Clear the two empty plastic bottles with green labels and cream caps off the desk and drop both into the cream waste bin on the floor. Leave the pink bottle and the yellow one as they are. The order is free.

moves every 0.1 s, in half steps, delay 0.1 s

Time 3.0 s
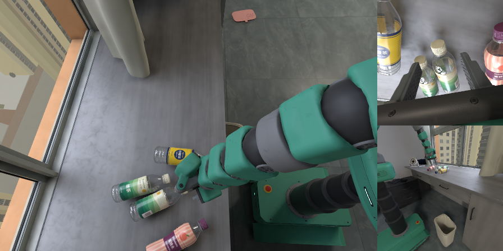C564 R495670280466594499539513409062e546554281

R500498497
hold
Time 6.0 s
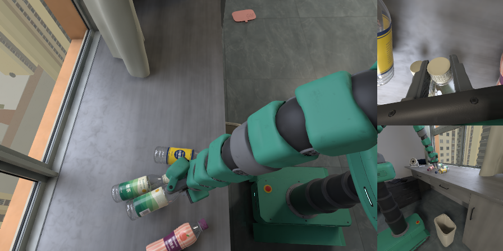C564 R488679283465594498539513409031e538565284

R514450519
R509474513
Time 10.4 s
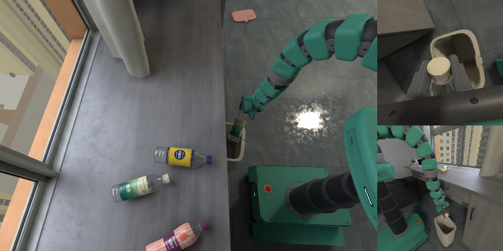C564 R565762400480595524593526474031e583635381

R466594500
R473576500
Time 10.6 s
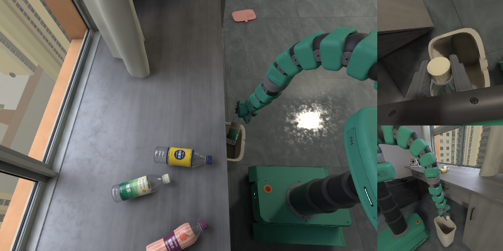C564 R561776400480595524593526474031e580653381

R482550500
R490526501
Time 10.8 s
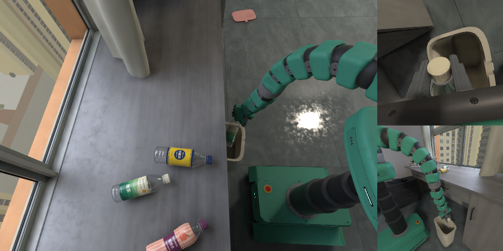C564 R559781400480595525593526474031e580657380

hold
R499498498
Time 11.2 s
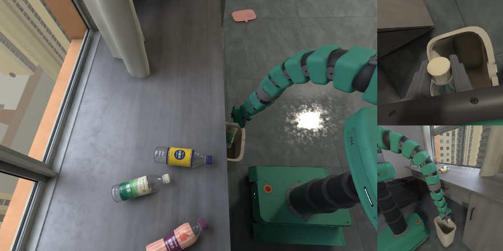C564 R558783400480595525593527475031e579661379

hold
hold
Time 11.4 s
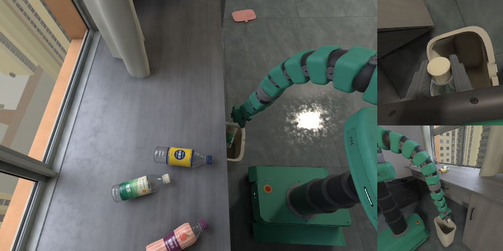C564 R558783400480595525593527475031e579661379

R499500498
hold
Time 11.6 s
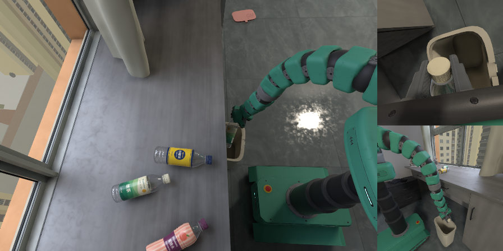C564 R558783400480595525593527475031e579661378

hold
hold
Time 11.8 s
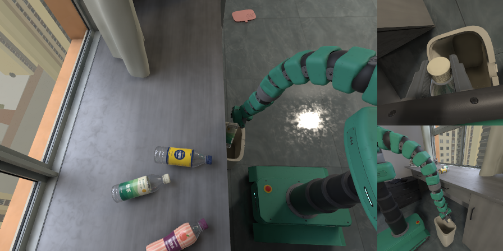C564 R558783400480595525593527475031e579661378

R500496500500500500540
R500496500500500500540
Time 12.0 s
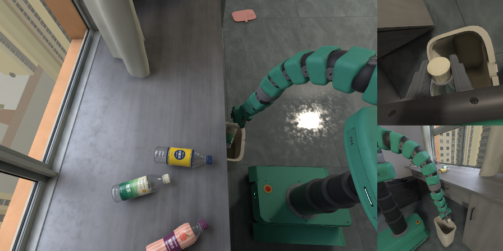C564 R558783400480595525593527475031e579661378

R500498500500500500540
R500498500500500500539
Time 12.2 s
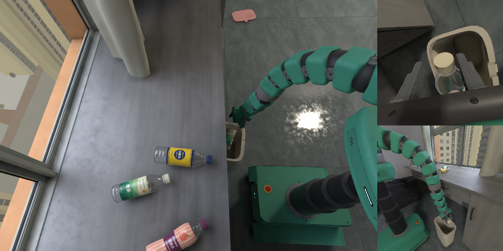C564 R558783400480595525593527475071e579661378

hold
hold
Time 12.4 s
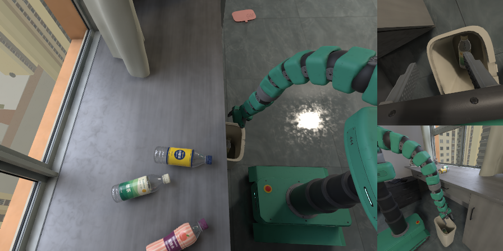C564 R558783400480595525593527475071e579661378

hold
hold
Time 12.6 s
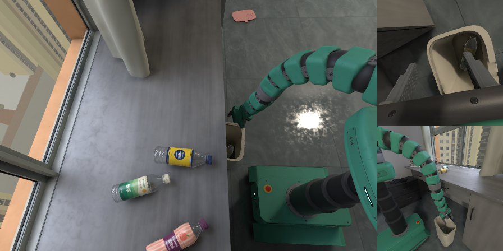C564 R558783400480595525593527475071e579661378

hold
hold
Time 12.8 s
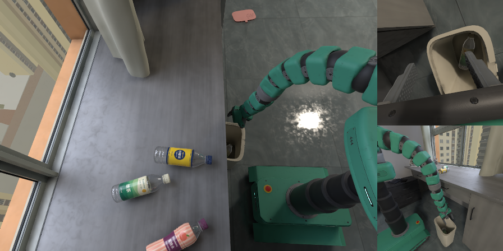C564 R558783400480595525593527475089e579661378

hold
hold
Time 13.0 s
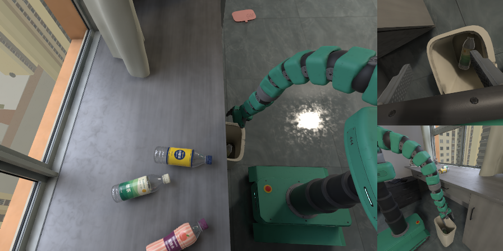C564 R558783400480595525593527475090e579661378

R502490496
R505468485
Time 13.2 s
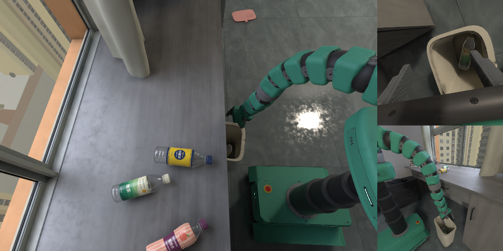C564 R558783400480595525593527475090e579661378

R506444471
R508422461
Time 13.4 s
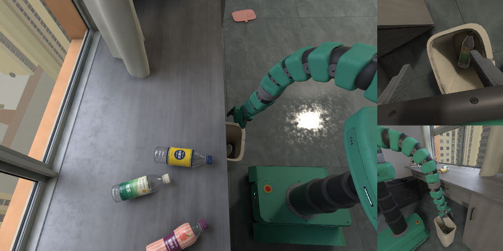C564 R558778397480595525593527475090e579658378

R510412454
R510408457497504500500
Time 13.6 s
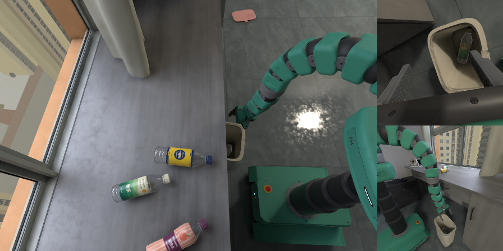C564 R559769393479594526593527475090e577649377

R510410454496506501500
R512412450494506502500
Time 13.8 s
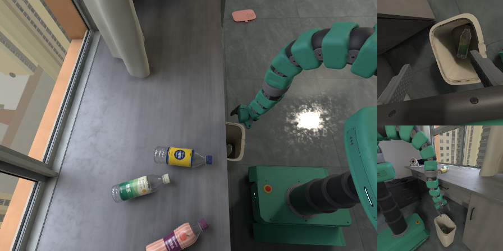C564 R561759388479595525592527473090e574638373

R515412453493508501500
R510408454493512501500
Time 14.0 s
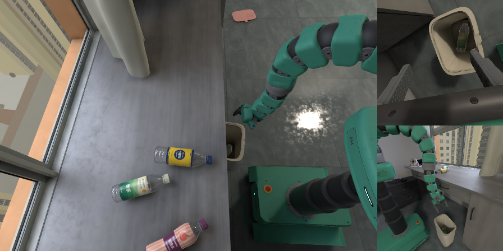C564 R562749383478595524591528470090e571629366

R508406451493514501500e456416437
R504408446491514502500
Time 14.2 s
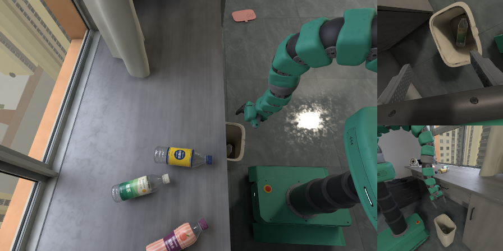C564 R564739377479595522589528465090e567619359

R498408446490514504500
R491410441490516504500
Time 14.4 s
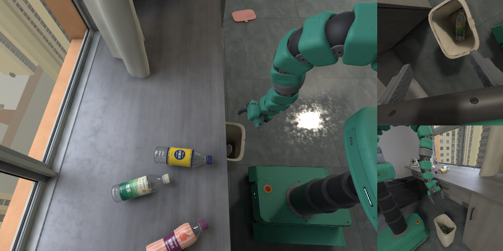C564 R564726370478595520586529458090e563605352

R487412440490516504500
R482412439490516504500
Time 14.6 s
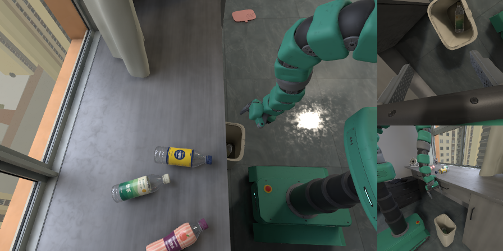C564 R563716363477596519583529452090e562594347

R475416437488516505500
R468418433488516505500
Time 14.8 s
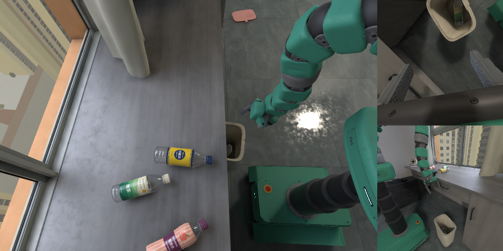C564 R560707356476596517579529446090e563584343

R462420435487516506500
R452426436487518506500
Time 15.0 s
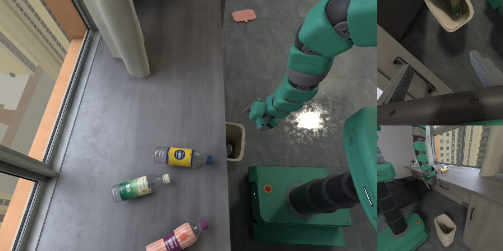C564 R556698349475596515574528440090e564575338

R446430435487518506500
R438436432487516506500
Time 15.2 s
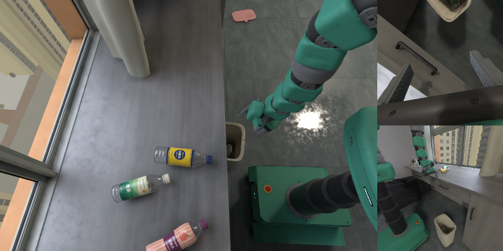C564 R551691342474596512569527433090e565567333

R435440435487516506500
R428446435487518506500
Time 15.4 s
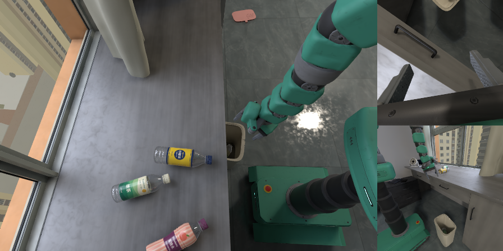C564 R544684335473596510564526428090e564560327

R422450438487518506500
R416456437488518508500
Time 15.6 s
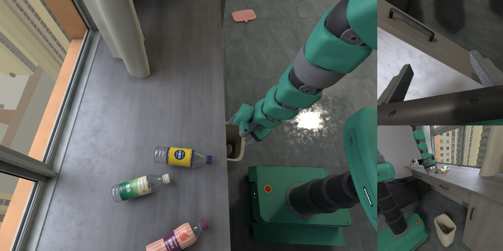C564 R538680330472596509560524423090e564558324

R416464437488516508500
R411468440488516508500
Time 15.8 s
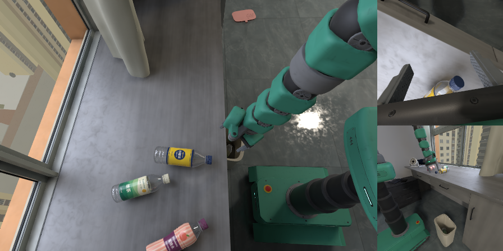C564 R526675321470595506552522418090e560553315

R410472443488516508500
R406476444489516509500
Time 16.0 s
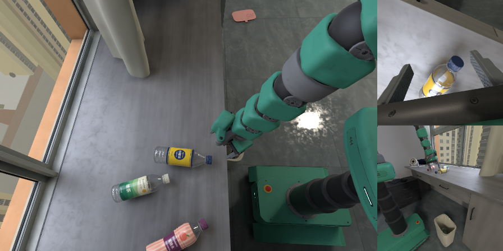C564 R516673315468595504546520414090e556552309

R405480445489516509500
R403484446491514508500
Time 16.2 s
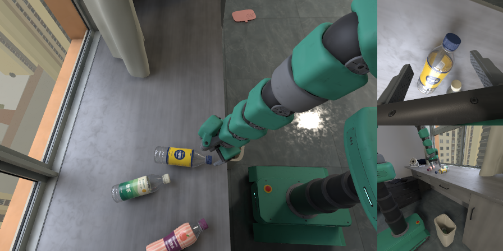C564 R509671310467594503542518411090e554552306

R403488449491512508500
R403492452491512508500
